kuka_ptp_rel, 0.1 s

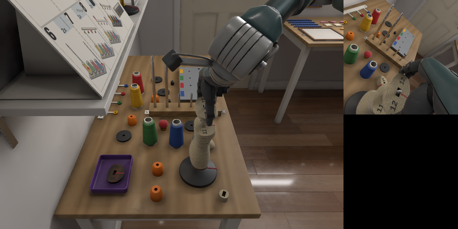R joints 114 58 -119 120 -109 105 -44, 464 -295 264, 0 -2 -100, 20 -98 2, 83, tips 15 -1 125, 24 98 126, 6 96 125, -9 41 58, -21 41 53. Torso joints 736. Base. Camera 475 139 591, 13 -76 -63, -99 -16 -1

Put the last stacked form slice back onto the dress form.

PTP_REL {A1 -0.18, A2 0.03, A3 -0.08, A4 -0.03, A5 -0.20, A6 -0.15, A7 0.04}
GRIP(68.0)
